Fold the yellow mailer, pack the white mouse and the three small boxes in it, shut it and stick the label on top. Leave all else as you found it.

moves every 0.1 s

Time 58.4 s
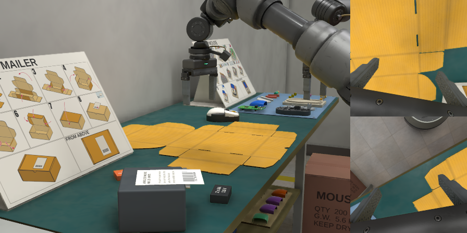C512 R621569627500600500431500428110e679494644 L519564584500600500431500428110e536487523

hold
R500498500 L500498500
R500495500e500495500 L500495500e500495500
R500490500e500490500 L500489500e500489500
R500484499e500484500 L500484500e499484500
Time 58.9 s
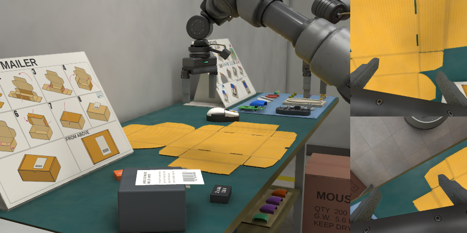C512 R621567627500600500431500428110e679492644 L519562584500600500431500428110e537485523

R500480499e500480500 L500480499e500480500
R500475500e500476499 L500475500e501477500
R500472500e501475499 L500472500e502475500
R500472500e501475499 L501473500e502475500
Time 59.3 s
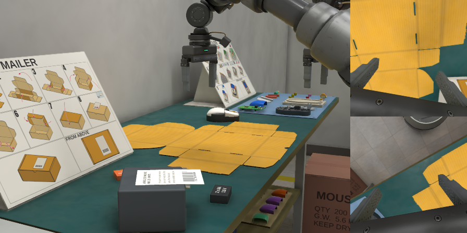C512 R621557627500600500431500428110e679483643 L519553584500600500431500428110e537477523

R501476500e500477500 L501477499e501477500
R500478500e500478500 L500478499e500478500
R500480500e500479500 L499479500e499479500
R500479499e500478500 L500478500e500478500
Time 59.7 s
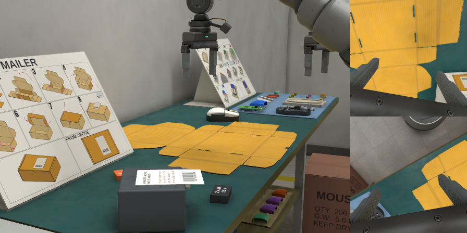C512 R621548627500600500431500428110e679474643 L519544584500600500431500428110e537467523

R500479499e500479500 L500479500e500479500
R500478500e500479500 L500479500e500479500
R500478500e500479500 L500478500e500479500
R500478500e500478500 L500478500e500478500
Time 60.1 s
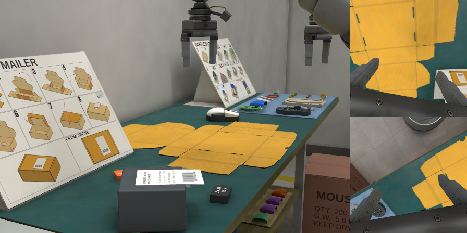C512 R621541627500600500431500428110e679465643 L519536584500600500431500428110e537459523

R500477500e500477500 L500477500e500477500
R500478500e500478500 L500479499e499478500
R500478499e500478500 L501478499e500478500
R500479499e500479500 L500479500e499479500
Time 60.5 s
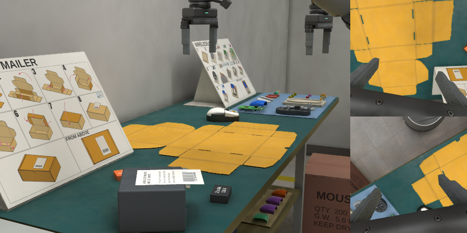C512 R621531627500600500431500428110e679456643 L519526583500600500431500428110e537450523

R500478500e500478500 L500477500e500478500
R500478500e500478500 L500478500e500478500
R500478500e500478500 L500478500e500478500
R500478500e500478500 L500478500e500478500
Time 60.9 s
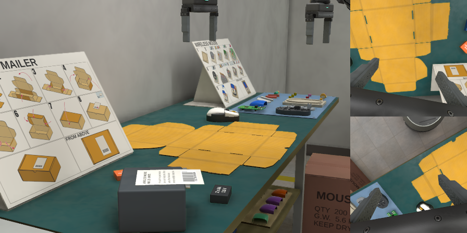C512 R621522627500600500431500428110e679448643 L519518584500600500431500428110e537441523

R500478500e500478500 L500478500e500478500
R500478500e500478500 L500478500e500478500
R500479499e500479501 L500480500e499479500
R500482500e499480501 L500483499e497480499
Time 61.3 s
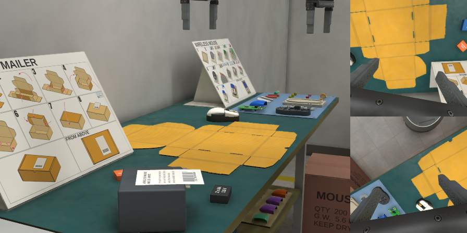C512 R621513627500600500431500428110e679439643 L519509584500600500431500428110e537433523

R500487500e499484502 L500487499e497484499
R500494500 L500493500e499491500
hold
R500499500
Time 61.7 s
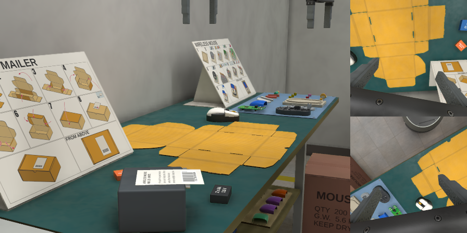C512 R621510627500600500431500428110e679435644 L519506584500600500431500428110e536428523

hold
hold
hold
B500500497
B500500488
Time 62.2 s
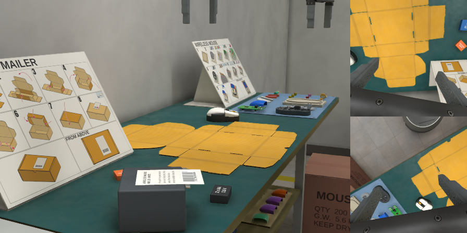C512 R621510627500600500431500428110e679435644 L519506584500600500431500428110e537428523

B500500475
R502500501 L502499501 B500500461
B500500449
R504500501 L504499502 B500500438
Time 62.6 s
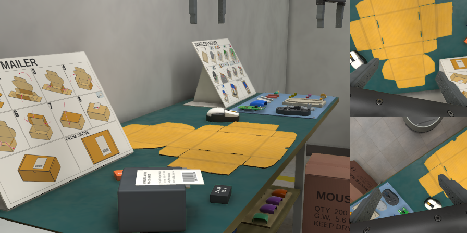C512 R633510629500600500424500435110e693435640 L527506596500600500424500435110e539428534

B500500431
R502499500 B500500424
B500500421
L500499500 B500500419
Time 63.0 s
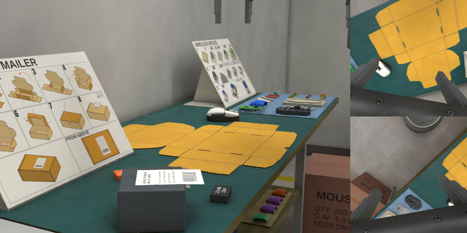C512 R662510630500600500412500452110e722435629 L551506621500600500412500452110e550428557

B500500420
B500500424
B500500430
B500500439
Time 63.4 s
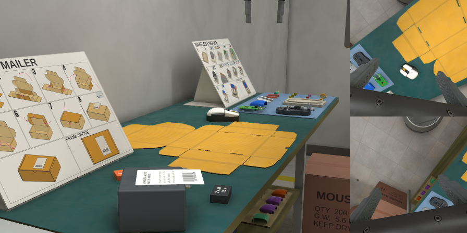C512 R690510625500600500404500472110e749435610 L581505640500600500404500472110e565429578

L498500498 B500500448
B500500460
R497499500 L497500499 B500500472
R497500500 B500500486
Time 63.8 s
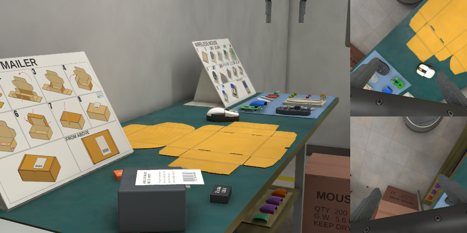C512 R705510620500600500401500484110e762435598 L597506647500600500401500484110e575428588

R497500500 L497500500 B505500496
B517500501
B533500501
B546500501
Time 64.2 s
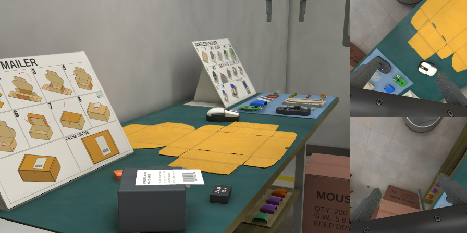C512 R705509623500600501401500485110e761435603 L598504652500600501401500485110e574428595

B554500501
R500503508 B556500500
B553500500
B544500500
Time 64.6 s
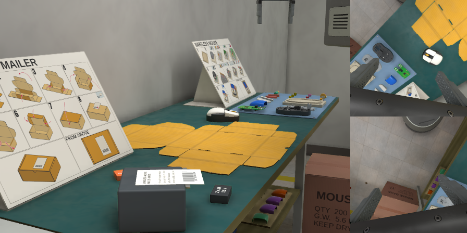C512 R701511649500600499401500485110e758435625 L594506677500600500401500485110e571428617

B531500500
B516500500
B504500504
B499500512
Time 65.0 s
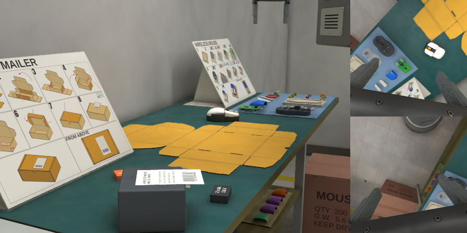C512 R700510657500600499401500485110e756435634 L593506685500600500401500485110e570428625

B499500522
R498499500 L498500499 B500500532
R496501503 L496502502 B500500542
B500500551
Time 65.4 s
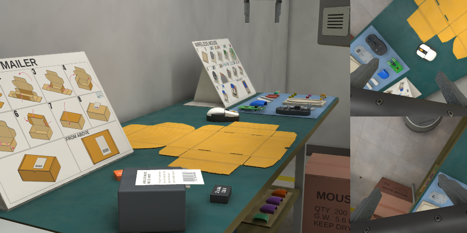C512 R692510658500600500402500478110e748435642 L583505679500600500402500478110e562428618

L497500500 B500500560
B500500566
R500498497 B500500572
R499499499 B500500578
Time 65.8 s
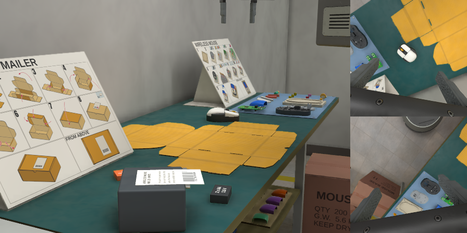C512 R670510665500600500408500462110e726435659 L559505667500600500408500462110e548428601

L499500500 B500500582
B500500583
B500500586
B500500586
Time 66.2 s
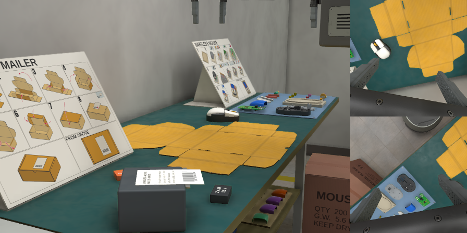C512 R634510667500600500421500439110e694435674 L527506639500600500421500439110e535428576

B500500585
L501499498 B500500582
B500500578
B500500574
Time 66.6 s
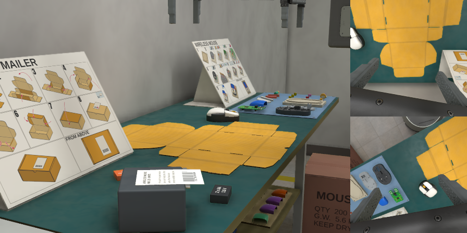C512 R604510660500600500437500422110e660435681 L506505608500600500437500422110e529428548

B500500570
B500500562
L501500500 B500500554
R502499500 B500500545
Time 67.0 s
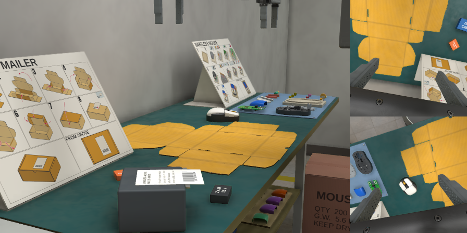C512 R582510650500600500452500412110e634435681 L495506581500600500452500412110e529428527

B500500537
L501499502 B500500527
B500500517
R502500502 L501499503
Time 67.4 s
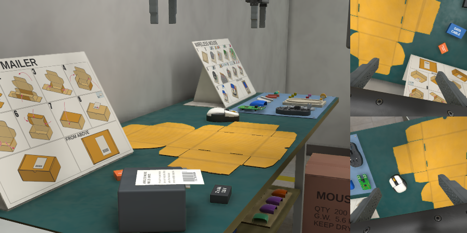C512 R573510644500600500460500408110e621435680 L492506569500600500460500409110e530428517

L501500502
hold
hold
R500500499
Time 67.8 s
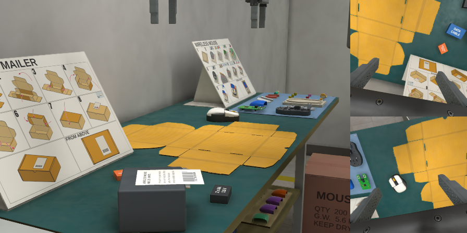C512 R573510644500600500460500408110e622435680 L492506569500600500460500408110e530428517

hold
hold
hold
hold
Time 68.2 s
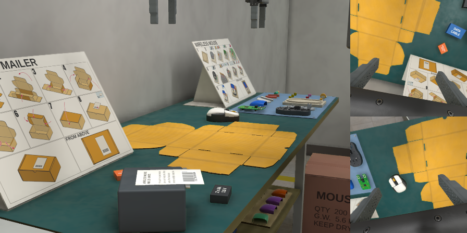C512 R573510644500600500460500408110e622435680 L492506568500600500460500408110e530428517

R496509501499487501460e500495497 L502508499500511500460
R491519501499474501460e500491496 L503518498500524500460
R487529502498462502460e496492494 L503528496501535499460
R484533502498455503460e492503498 L503533496501542499460
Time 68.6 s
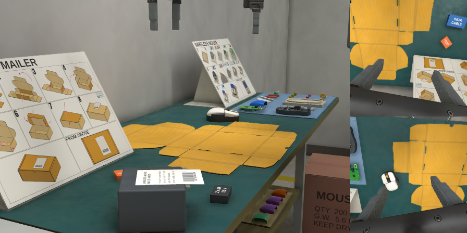C512 R570516645499600498489498401075e621433678 L493511568500600500437500422086e528430515

R483536503497450503500e488517503 L504536496501546499464e488515492
R483537504498450503500e485526506 L505535497501546500500e486521493
R484538505498450503500e484525504 L504535497501546500500e487520493
R484537504499450504500e484522501 L504535497501546500500e489520495
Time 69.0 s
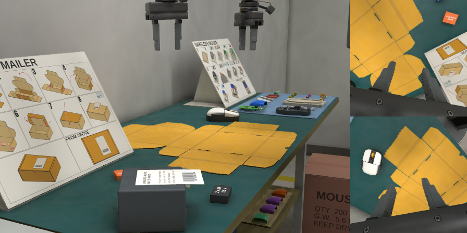C512 R564531646498600494554496416050e615441680 L495526567501600501403502475050e524436513

R485535503499452504500e484519499 L505536495501547500500e489521495
R486532502500455505500e485517498 L505535495502547500500e489523495
R489525502500464504500 L505535496502546500500e491521496
R491520502500472503500 L505536496502546500500e491523496
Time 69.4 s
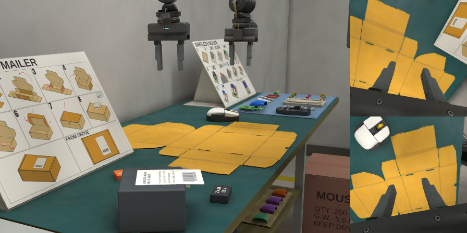C512 R558544647498600491592499462050e609447679 L496540565502600502407502537050e520445511

R491521503501472503500e491519501 L506537497502547501500e491525495
R489526503501466504500e489523500 L505536497503546501500e492525495
R486532503501458504500 L505536497503547501500e492528496
R483535504502453504500e482523494 L504536496503547502500e493528496
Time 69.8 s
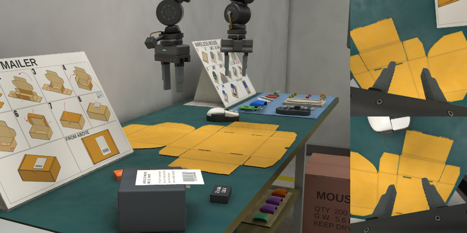C512 R554554648497600491600503506050e604455678 L499555564503600503448499586050e516455510

R483537504502451505500e482527493 L504536496503546502500e494526497
R484538504502450504500e483528492 L504537495503546502500e495527498
R485536504503451504500e483527491 L505536496502545502500e496528497
R486533504503455504500e485527491 L505532497502541503500e497527497
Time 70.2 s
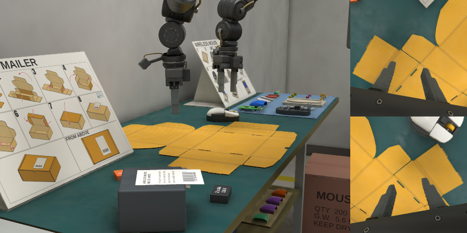C512 R547569650498600492573507568050e597466674 L500569562503600505509495599050e514466508

R489526503503464504500 L504525498502532502500
R492519503502474503500 L503518498502523501500
R496508501501487502500 L501508499501512501500
R499503500
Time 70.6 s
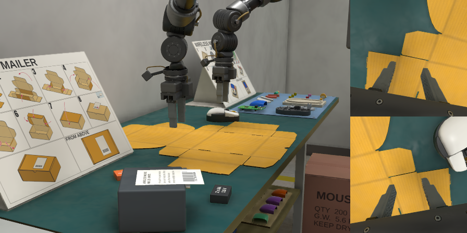C512 R543577651497600494543507590050e593471672 L501577561503600506542493590050e514472508

hold
R500500500500500500500
L500500500
hold
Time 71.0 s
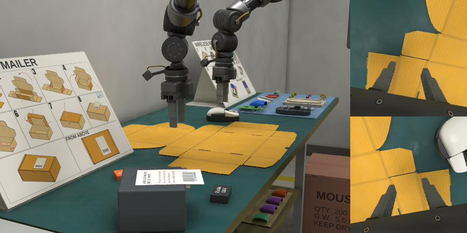C512 R543577651497600494542507590050e593471672 L501577562503600506543493590050e514472508

R499505500 L498506501
R495515502 L495515503e500520503
R492528504e493527494 L492528504
R490538505e491535491 L490538505
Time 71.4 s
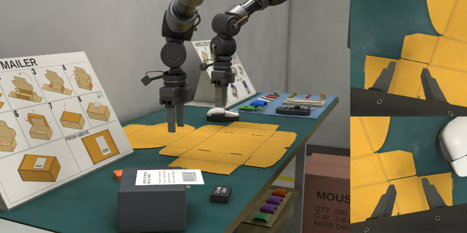C512 R542582652497600494542507590050e591476670 L500582562503600506542493590050e514478510

R492540503e493534490 L491540505
R495535502 L495535504e507534509
R498525501 L499525502e505529505
R500515500 L501516499e503518501
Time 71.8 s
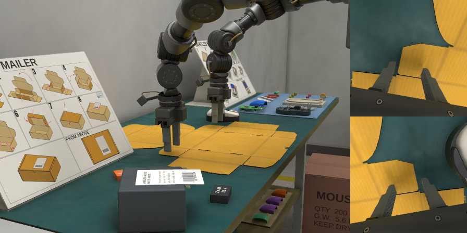C512 R539597653497600493542507590050e589488666 L497597564503600506542493590050e517491514

R500509499 L500510499
R500507499 L500508500
R500506500 L500505501
L500503500
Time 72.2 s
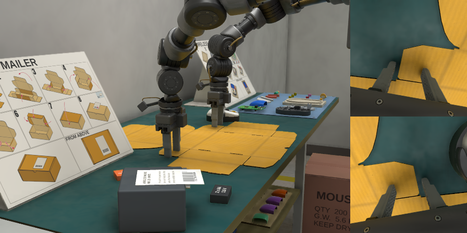C512 R539600653497600494542507590050e588490665 L497600564503600506542493590050e518494515

hold
hold
R500501500 L500501499
R500502500 L500503500
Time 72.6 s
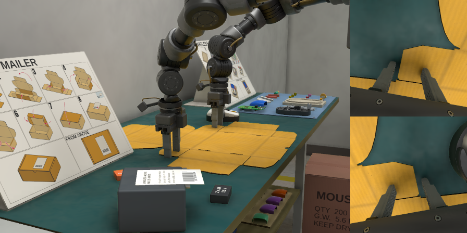C512 R539600653497600494542507590050e588491665 L497600564502600506542493590050e518494515

R500503500
hold
hold
R499501497 L502501503
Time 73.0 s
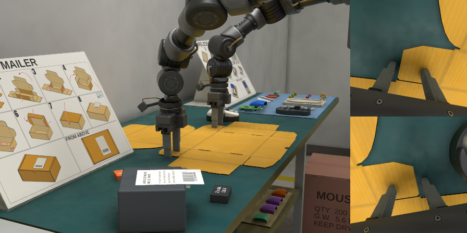C512 R539600653497600494542506590050e588491665 L497600564502600506542494590050e518494515

R497500493 L504500506
R496500490 L505500509
R496499491 L505499509501500499500
R497498494 L503498506
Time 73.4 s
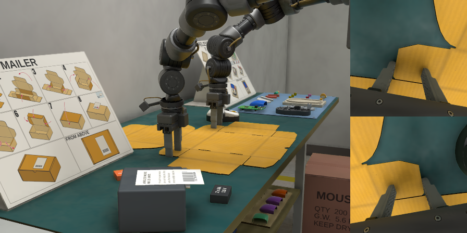C512 R538600651498600495543506590051e587491664 L498600566503600505542494590051e518494517

R497495495 L503495505
R497491495 L502492505
R497489495 L503489506
R497486494 L503486507
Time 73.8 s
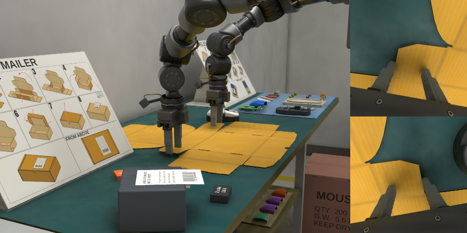C512 R538598650498600495543506590051e587489664 L498598566502600505542494591051e518492517

R496484492 L504484508
R495481490 L505482509
R494481489 L506480511
R493480486498500501500 L507479514
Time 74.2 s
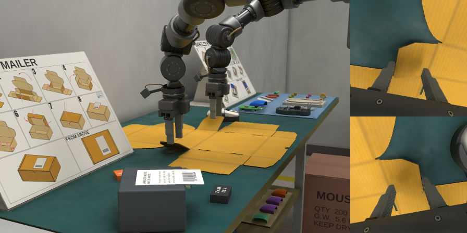C512 R537590648498600495543505590051e587484665 L499590568502600505542495591051e517487516

R492481484 L508481516
R491482482 L509483519
R490484480497500501500 L510484521503501499500
R489486478492500504500 L511486522508501496500
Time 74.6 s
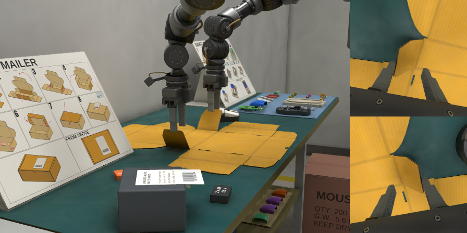C512 R534582642497600494543507590051e585479664 L502582574503600506542493590051e518483519

R489487477485500507500 L511487523515501493500
R489489477479499510500 L511490524520500490500
R489492477477499511500 L511492524523500488500
R489496477476500511500 L511496524524500488500
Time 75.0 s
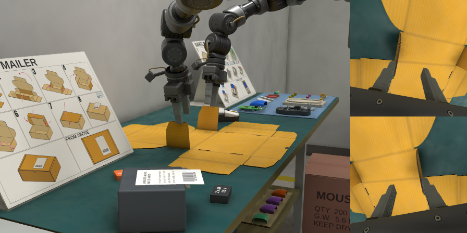C512 R530576634485594469540534585050e592480671 L506576583515594531540466585050e514483510

R489499477475500511500 L511500523524500488500
R490504479476500511500 L510504521524500488500
R491508482477500510500 L509508519523500488500
R492513484482500508500 L508513516518500491500
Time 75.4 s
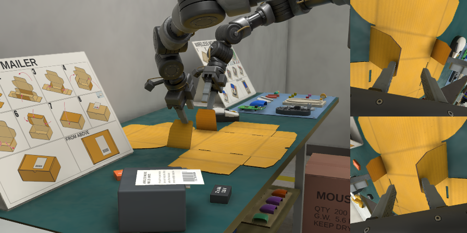C512 R527577626473577442533564570050e600491676 L510577591528577558533436570050e513494498

R491515485487500506500 L507516516513500494500
R492515485493500504500 L506514516507500497500
R494517486 L507517514
R495517486 L507517513
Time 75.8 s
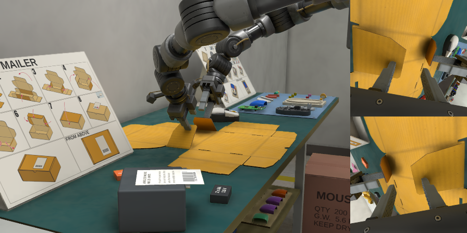C512 R524583620470571436530571564050e600500674 L513583597530571564531429564050e516503500

R495517489 L506519511
R496518491 L504518509
R496518493 L503517507
R498515495 L502514505
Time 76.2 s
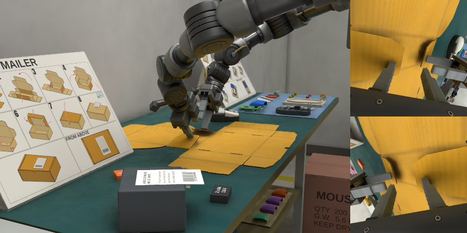C512 R522590616470571436530571564050e597505669 L514590600530571564530429564050e519508506

R499509497 L502509502
R501495502e500493503 L500496498
R503482506 L497482493
R506472513 L493472487e488478479
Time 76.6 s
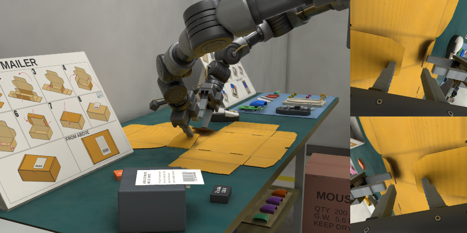C512 R523587618470571436530571564050e597503670 L514587599530571564530429564050e519508505

R509469518502500499500 L491468481499500501500
R511466522509500496500 L490466477491500504500
R514465523517500492500 L491466474483500508500
R523478520520500491500 L499478470480500509500
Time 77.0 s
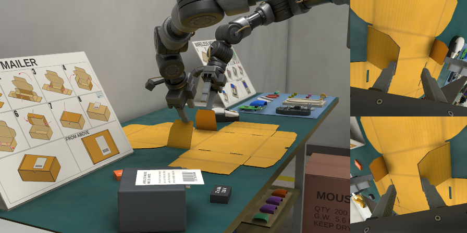C512 R527574626474581447535558573050e600490676 L510574590525581553535442573050e513493498

R535495515519500490500 L511495464480500509500
R549508510519500490500 L523507456480500509500
R557510507519499491500 L530510452481500509500
R562513503516499492500e510491508 L536513450484501507500e498490491
